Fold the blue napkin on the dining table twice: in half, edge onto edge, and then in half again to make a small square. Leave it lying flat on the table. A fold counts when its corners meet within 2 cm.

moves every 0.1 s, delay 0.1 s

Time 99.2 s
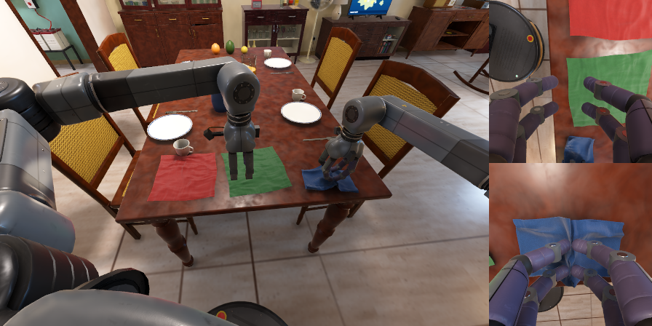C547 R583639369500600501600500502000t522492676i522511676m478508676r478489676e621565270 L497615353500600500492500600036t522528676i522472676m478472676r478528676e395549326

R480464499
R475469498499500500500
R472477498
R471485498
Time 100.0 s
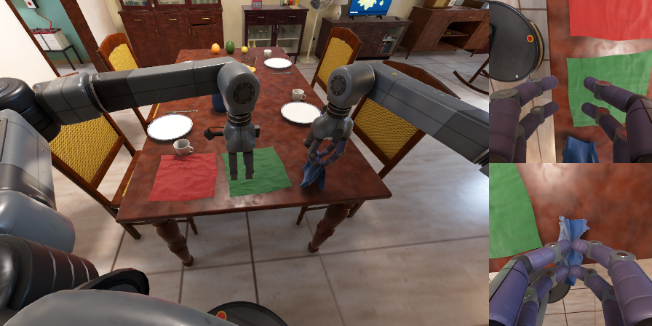C547 R564619368500600500600500502000t522492676i522511676m478508676r478489676e616558275 L497615353500600500492500600036t522528676i522472676m478472676r478528676e395550326

hold
hold
hold
hold
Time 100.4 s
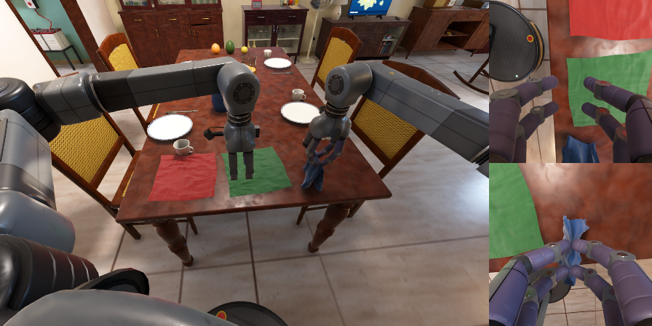C547 R564619368500600500600500502000t522492676i522511676m478508676r478489676e616558276 L497615353500600500492500600036t522528676i522472676m478472676r478528676e395550326

hold
R500500499
hold
hold
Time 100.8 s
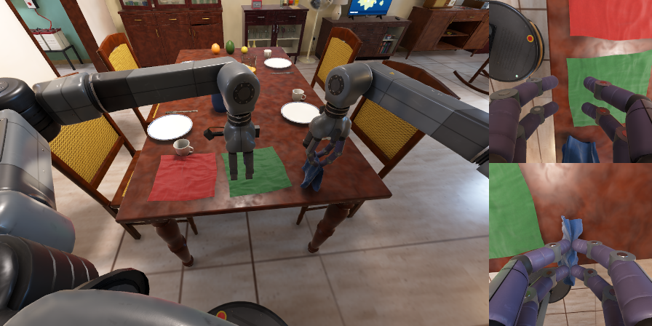C547 R564619368500600500600500502000t522492676i522511676m478508676r478489676e616558275 L497615353500600500492500600036t522528676i522472676m478472676r478528676e395550326

hold
hold
hold
hold
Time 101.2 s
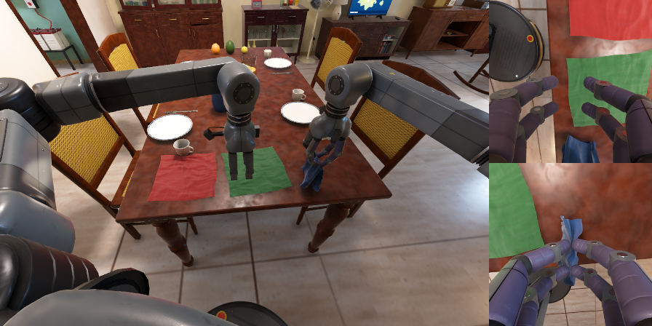C547 R564619368500600500600500502000t522492676i522511676m478508676r478489676e616558275 L497615353500600500492500600036t522528676i522472676m478472676r478528676e395550326

hold
hold
hold
hold
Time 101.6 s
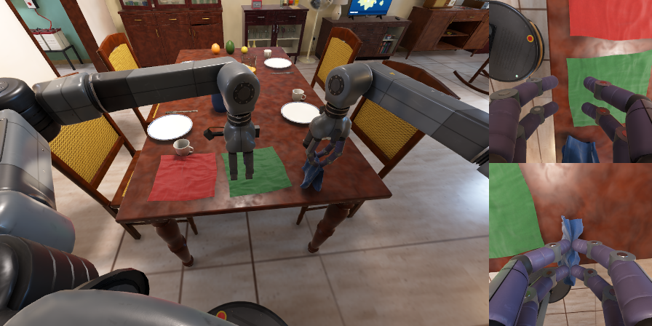C547 R564619368500600500600500502000t522492676i522511676m478508676r478489676e616558275 L497615353500600500492500600036t522528676i522472676m478472676r478528676e395550326

hold
R508503501
R516506501
R524510501
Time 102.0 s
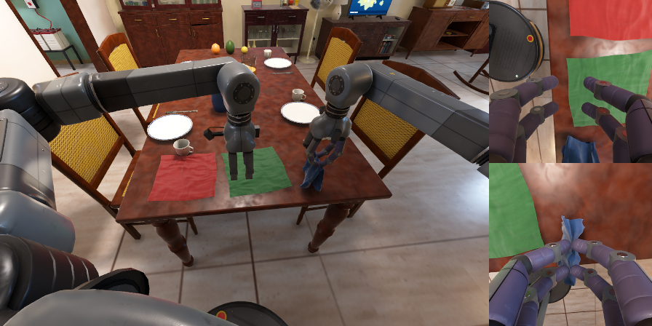C547 R566620368500600500600500502000t522492676i522511676m478508676r478489676e618558274 L498615353500600500492500600036t522528676i522472676m478472676r478528676e395550326

R529513502
R531517502
R532519502
R532521502
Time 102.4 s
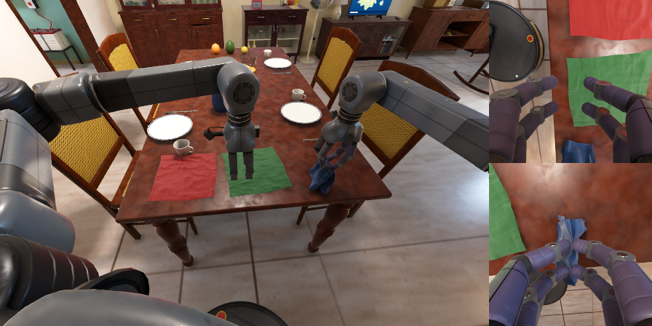C547 R577626368500600500600500502000t522492676i522511676m478508676r478489676e620560272 L497615353500600500492500600036t522528676i522472676m478472676r478528676e395550326

R532522502
R531522502
R531522502
R529520501
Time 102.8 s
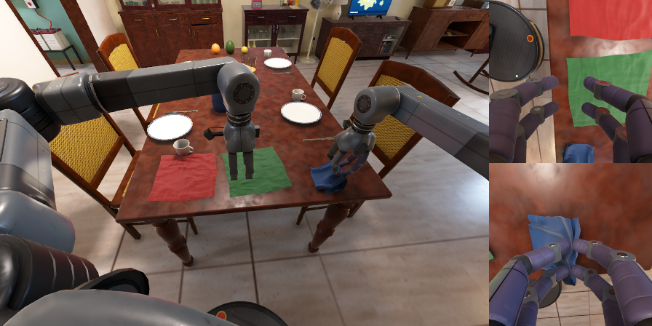C547 R592636369500600500600500502000t522492676i522511676m478508676r478489676e623564268 L497615353500600500492500600036t522528676i522472676m478472676r478528676e395550326

R527515502
R523511501
R518508501
R510504501
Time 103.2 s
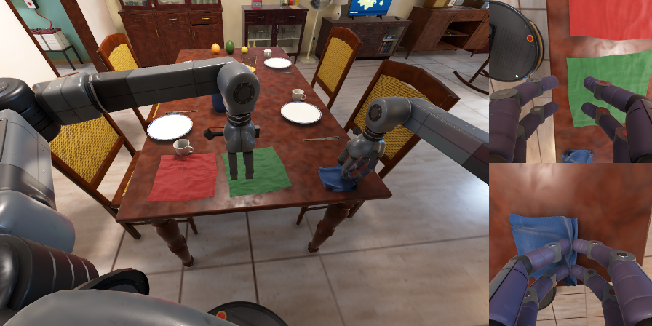C547 R604643370500600500600500502000t522492676i522511676m478508676r478489676e624566266 L497615353500600500492500600036t522528676i522472676m478472676r478528676e395550326

hold
hold
hold
R501499500i500484493r500515493
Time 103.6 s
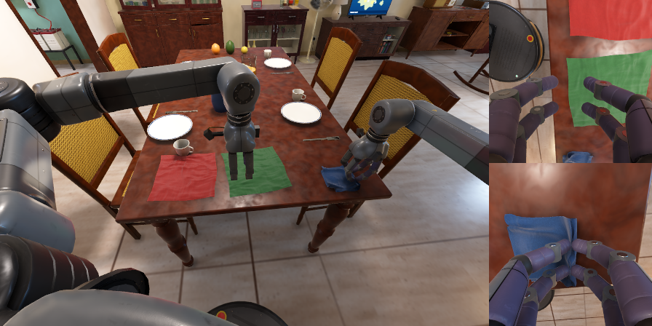C547 R605644370500600500600500502000t522492676i522511676m478508676r478489676e624566266 L497615353500600500492500600036t522528676i522472676m478472676r478528676e395550326

R504500500t500503497i500492496m500493496r500507496
R507500500t500489499i500507499m500509499r500493499
R509500500t500479500i500517500m500520500r500483500
R513501501t500478501i500521501m500523501r500480501
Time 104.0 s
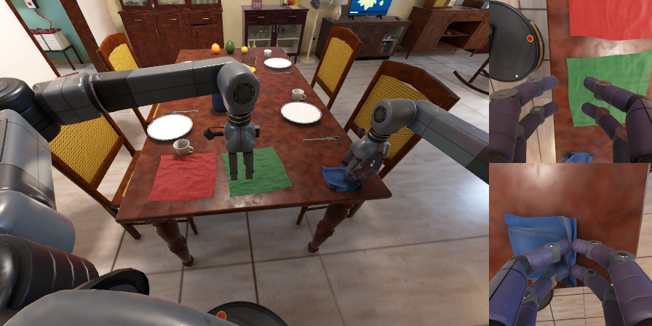C547 R607644370500600500600500502005t522488675i522512675m478510675r478488675e624566266 L497615353500600500492500600036t522528676i522472676m478472676r478528676e395550326

R516503501t500487501i500515501m500516501r500485501
R515505501t500496500i500506500r500494500
R513506500m500501500
R512505500
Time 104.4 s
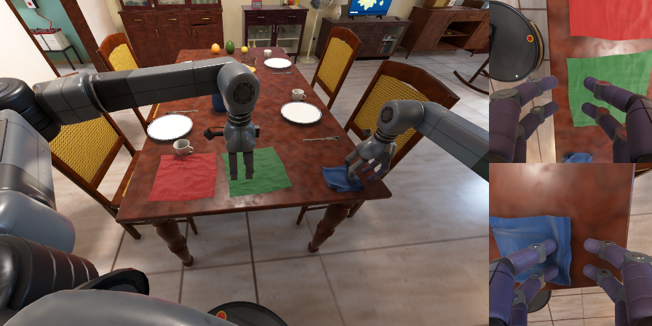C547 R614645371500600500600500502040t522470676i522530676m478530676r478470676e624567266 L497615353500600500492500600036t522528676i522472676m478472676r478528676e395550326

R511502501
R509491501
R505479500
R500468498
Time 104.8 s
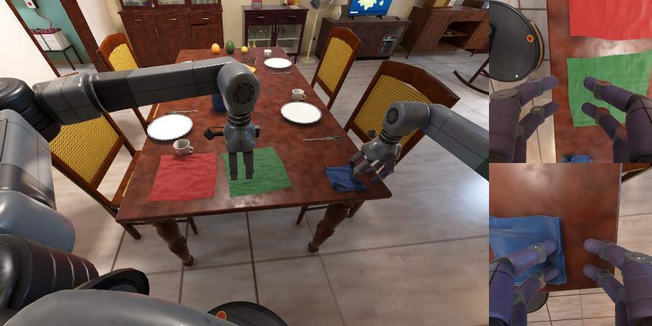C547 R618644371500600500600500502040t522471676i522530676m478530676r478471676e625565265 L497615353500600500492500600036t522528676i522472676m478472676r478528676e395549326

R493462496
R485458494
R478458491
R473466489
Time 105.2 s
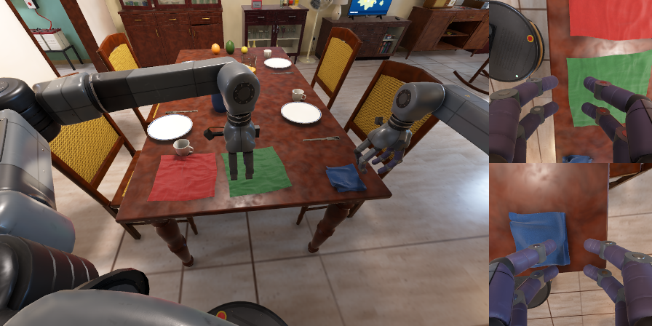C547 R614627369500600501600500502040t522471676i522530676m478530676r478471676e627559263 L497615353500600500492500600036t522528676i522472676m478472676r478528676e395550326

R471477488
R475487490
R481494492
R490498495
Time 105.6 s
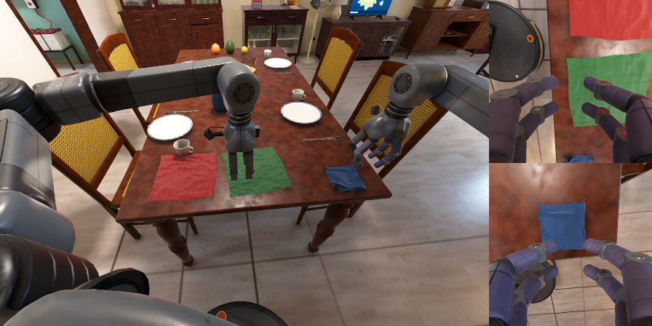C547 R603618364501600501600499502040t522471676i522529676m478530676r478471676e629557261 L497615353500600500492500600036t522528676i522472676m478472676r478528676e395550326

R497500498
hold
hold
R496507506
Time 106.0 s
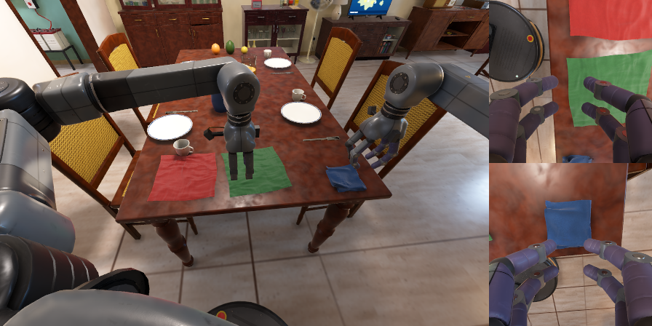C547 R601618363500600500600500502040t522471676i522529676m478530676r478471676e628557261 L497615353500600500492500600036t522528676i522472676m478472676r478528676e395550326

R492516512
R490526517
R489532518
R491533514
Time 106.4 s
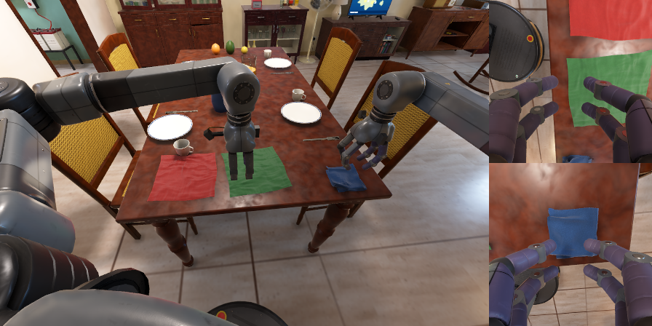C547 R597628370500600499600500502040t522471676i522529676m478530676r478471676e623561267 L497615353500600500492500600036t522528676i522472676m478472676r478528676e395549326

R493532509
R496527503
R498523499
R501516495
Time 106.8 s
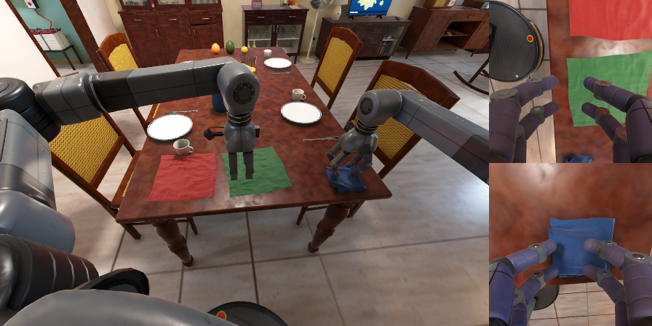C547 R595640372500600500600500502040t522471676i522529676m478530676r478471676e621566270 L497615353500600500492500600036t522528676i522472676m478472676r478528676e395550326

R502512491
R503508489
R502507490
R502505491
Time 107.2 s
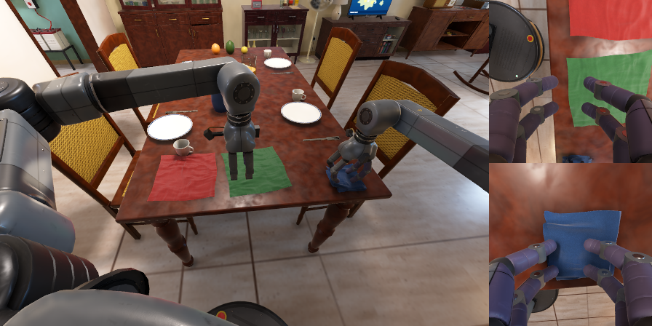C547 R596644368500600500600500502040t522471676i522529676m478530676r478471676e624567266 L497615353500600500492500600036t522528676i522472676m478472676r478528676e395550326

R501504492
R501502495
hold
hold
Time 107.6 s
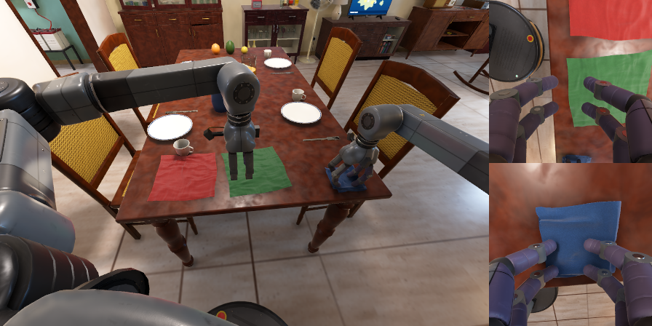C547 R596645366500600500600500502040t522471676i522529676m478530676r478471676e625568264 L497615353500600500492500600036t522528676i522472676m478472676r478528676e395550326

hold
R501501498
R503502496
R503505497
R502507499
